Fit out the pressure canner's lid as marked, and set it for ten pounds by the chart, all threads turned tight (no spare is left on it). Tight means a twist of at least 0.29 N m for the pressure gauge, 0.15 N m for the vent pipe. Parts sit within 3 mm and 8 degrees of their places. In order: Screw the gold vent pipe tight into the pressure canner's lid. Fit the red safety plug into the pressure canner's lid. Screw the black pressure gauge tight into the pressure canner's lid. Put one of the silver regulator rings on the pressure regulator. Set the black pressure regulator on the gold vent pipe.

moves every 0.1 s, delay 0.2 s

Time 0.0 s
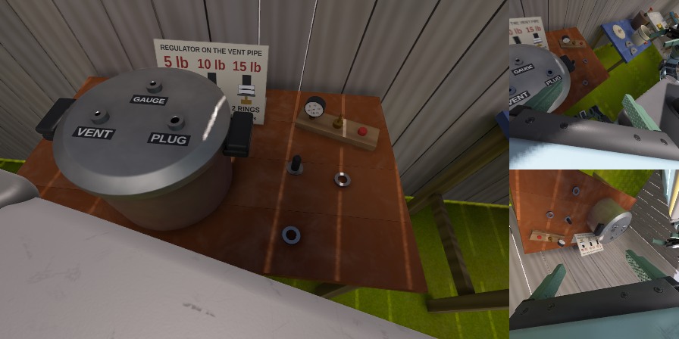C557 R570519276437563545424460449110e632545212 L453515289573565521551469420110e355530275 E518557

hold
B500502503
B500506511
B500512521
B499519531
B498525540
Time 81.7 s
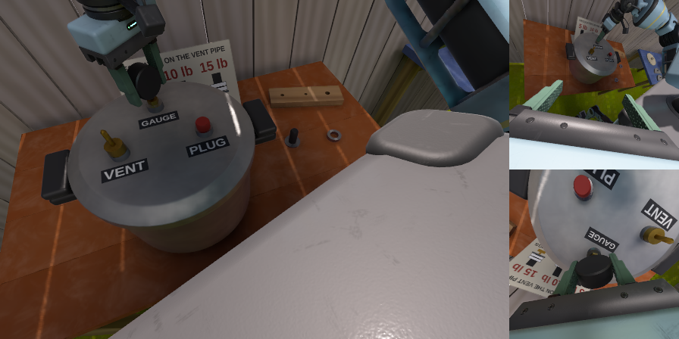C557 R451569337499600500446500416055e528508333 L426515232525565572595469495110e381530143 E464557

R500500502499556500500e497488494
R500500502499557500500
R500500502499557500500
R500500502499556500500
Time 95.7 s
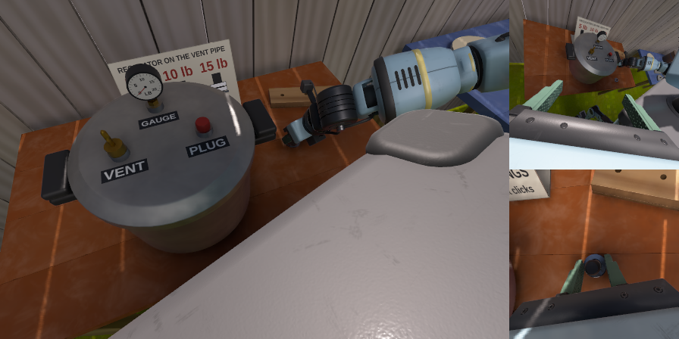C557 R523630362475588540585500553038e603543327 L426515232525565572595469495110e381530143 E464557

hold
hold
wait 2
R500495499
R500490498500500500460
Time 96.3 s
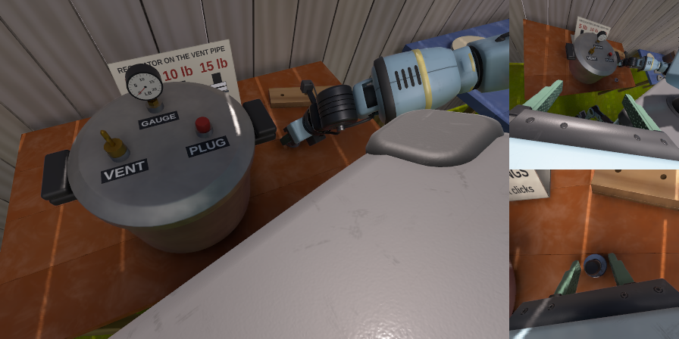C557 R523630362475588540585500553052e603543327 L426515232525565572595469495110e381530143 E464557

R500492499500500500460
R500497500500500500460
R500500500500500500467
hold
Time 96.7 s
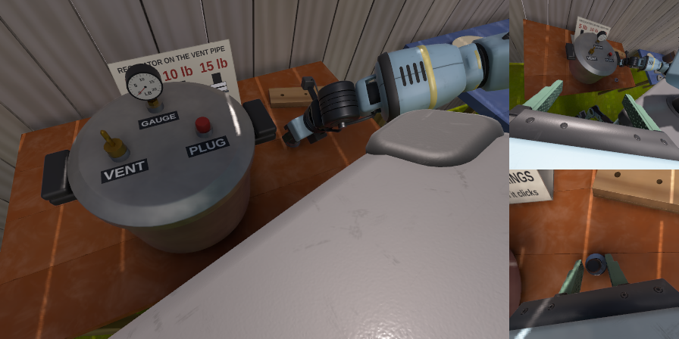C557 R523627361475588541585500553033e604542326 L426515232525565572595469495110e381530143 E464557

hold
R500499500
R500490500
R500477500500499500500
R498462498500497499500
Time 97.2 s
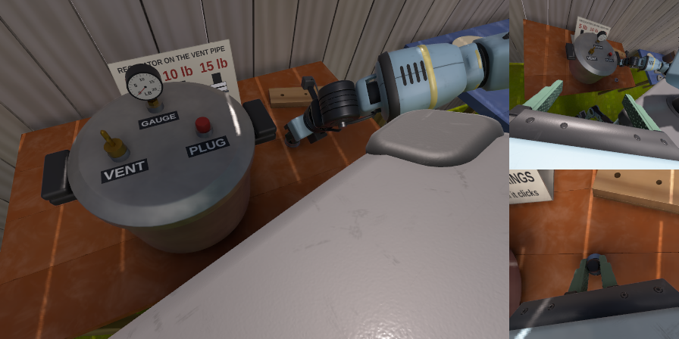C557 R523627361475588540585500553021e604542326 L426515232525565572595469495110e381530143 E464557

R496451497499495499500
R493444495499493499500
R489440492499491499500
R484440489499490499500
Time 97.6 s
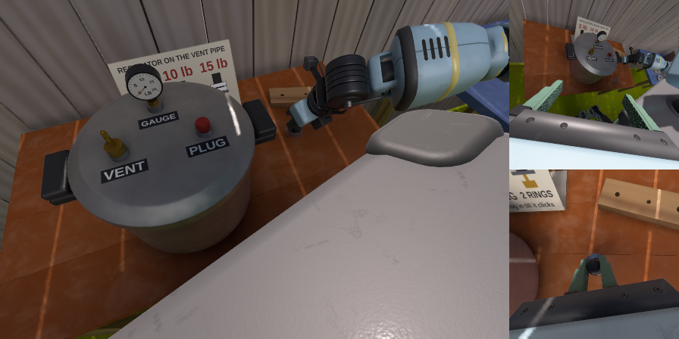C557 R522612361474588539583500556021e608538323 L426515232525565572595469495110e381530143 E464557

R480442487499489499500
R475444484499488499500e486481510 Le500501500
R471447481499487500500
R466451479499487500500
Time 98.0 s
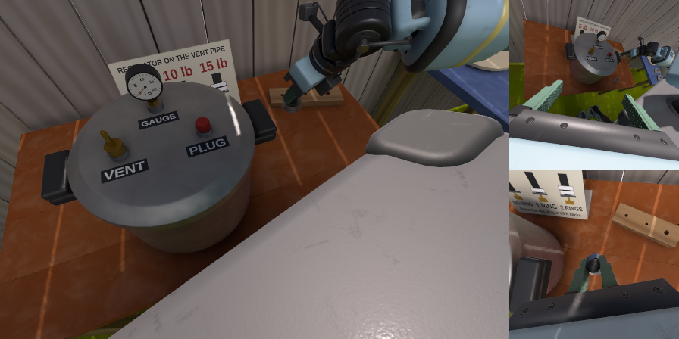C557 R516586357470589534574499568021e608534323 L426515232525565572595469495110e381530143 E464557

R462456476499487500500
R458460473499487500500
R455464471500486500500e460474515
R452470470500486501500e456473512
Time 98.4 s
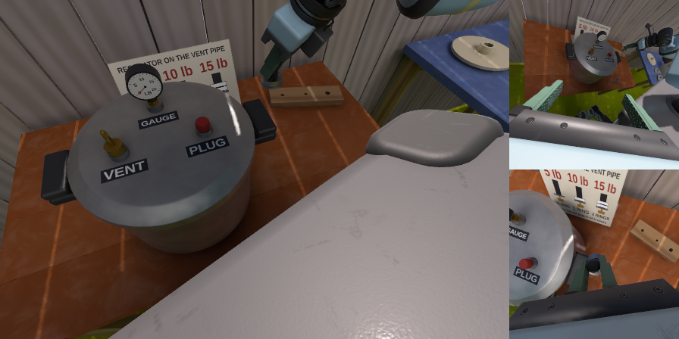C557 R502564347465590526559500581021e598524330 L426515232525565572595469495110e381530143 E464557

R450474469500487501500e454476510
R449480468500488502500e451479507
R448485467501488502500e450481504
R448490466501489502500e447486502
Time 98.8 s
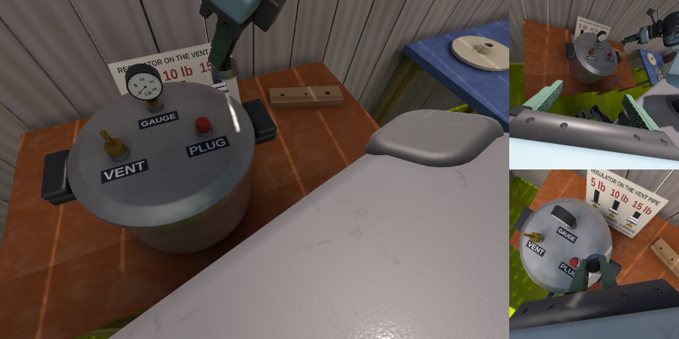C557 R481551335460590518541500591021e578513336 L426515232525565572595469496110e381530143 E464557

R448495467500490502500e447489499
R451501470500492502500e451491496
R457506474501493502500
R467510479501495501500
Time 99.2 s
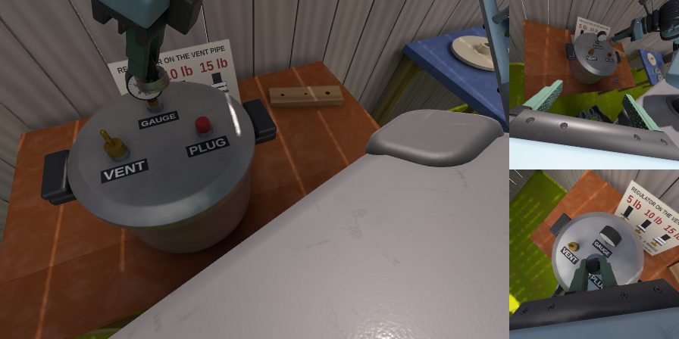C557 R458546320456589511525500597021e555506337 L426515232525565572595469496110e381530143 E464557

R476513485500497501500
R487514492500498501500
R495512497
R499507499
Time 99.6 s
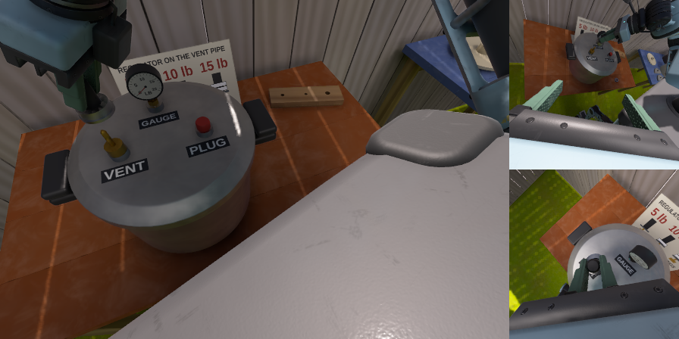C557 R442550311454588508518500598021e539506335 L426515232525565572595469496110e381530143 E464557

hold
hold
R500505501
R500510502
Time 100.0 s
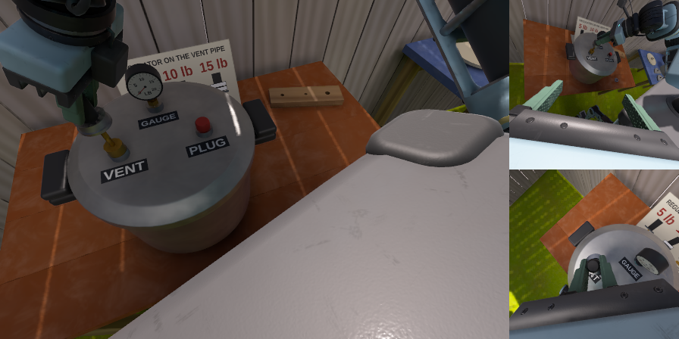C557 R441554310453588508517500599021e538507335 L426515232525565572595469495110e381530143 E464557

R500511501
R500510500
R500511500
R500513501
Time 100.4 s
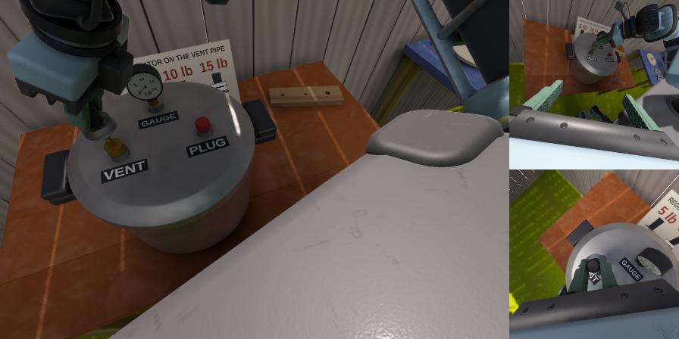C557 R441557310453588508517500599021e538509336 L426515232525565572595469495110e381530143 E464557

R500512500
R500509501
hold
hold
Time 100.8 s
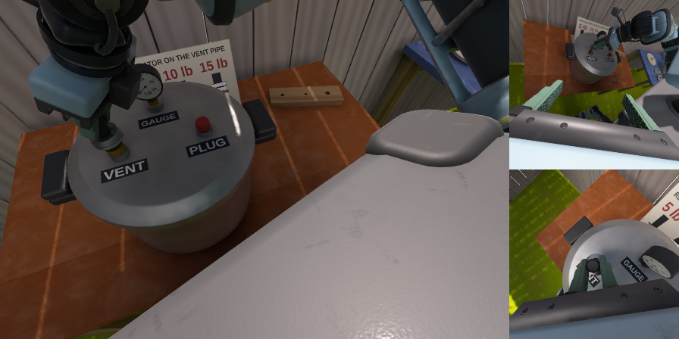C557 R441562310453588508517500599021e537512337 L426515232525565572595469495110e381530143 E464557

hold
R500501500500500500521
hold
hold
hold
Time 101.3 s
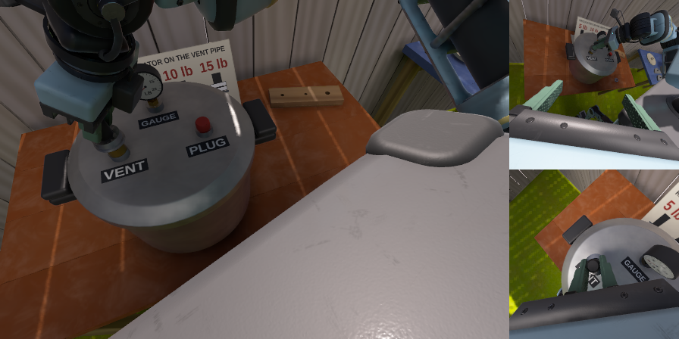C557 R441563310453588508517500599022e537512337 L426515232525565572595469495110e381530143 E464557

hold
hold
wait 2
R500490500e501493498
R501479500500500500538e503486496
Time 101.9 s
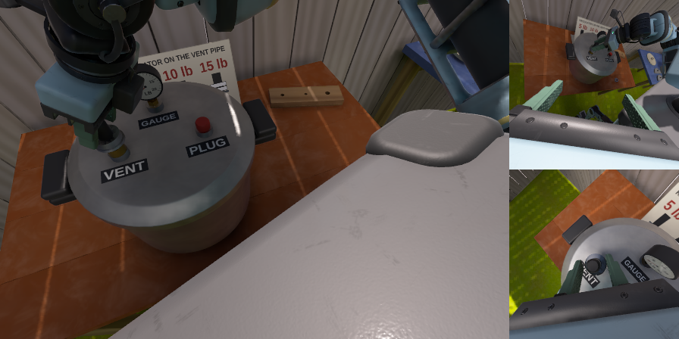C557 R441563310453588508517500599042e537512337 L426515232525565572595469495110e381530143 E464557

R505471501
R510467503
R522464506
R533464509
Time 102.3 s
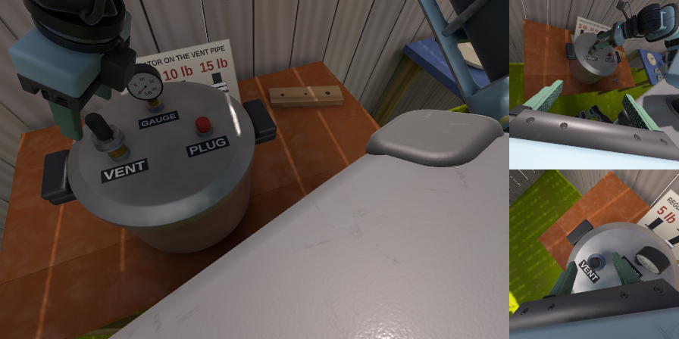C557 R442554311453588508517500599072e539508336 L426515232525565572595468495110e381530143 E464557

R536468510
R534474509
R528481508e530494498
R523486507e524496498
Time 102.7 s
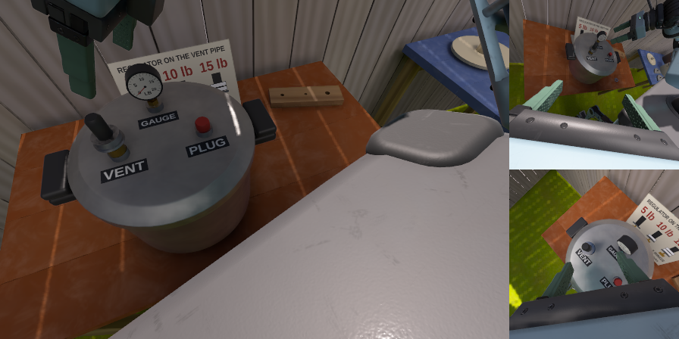C557 R455539314453588508517500599080e551504336 L426515232525565572595469495110e381530143 E464557

R516494505
R510500503
R504502501
hold
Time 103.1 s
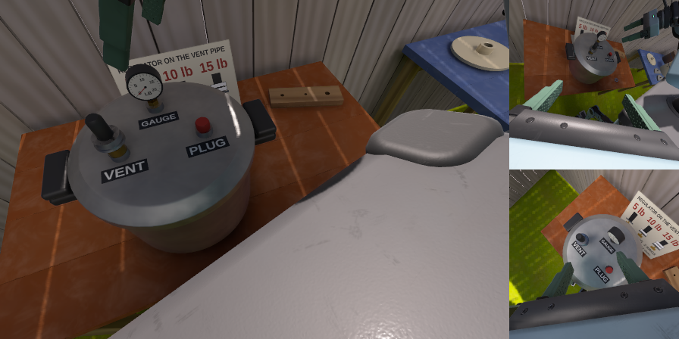C557 R465534317453588508517500599080e562503335 L426515232525565572595469495110e381530143 E464557

hold
hold
hold
hold
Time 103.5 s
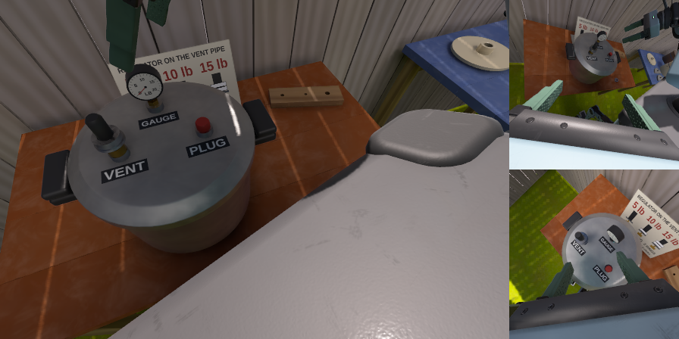C557 R465535317453588508517500599080e563503335 L426515232525565572595469495110e381530143 E464557

hold
hold
hold
hold
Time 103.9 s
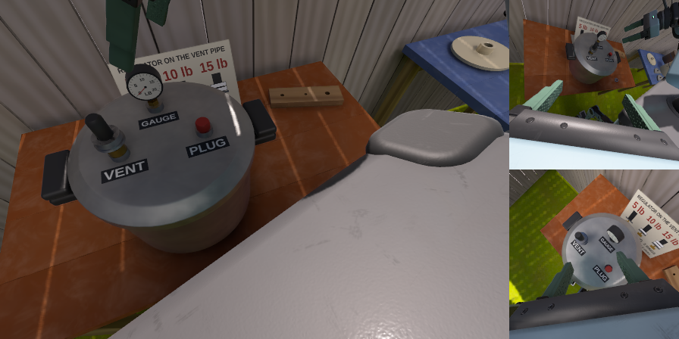C557 R465535317453588508517500599080e563503335 L426515232525565572595469495110e381530143 E464557

done
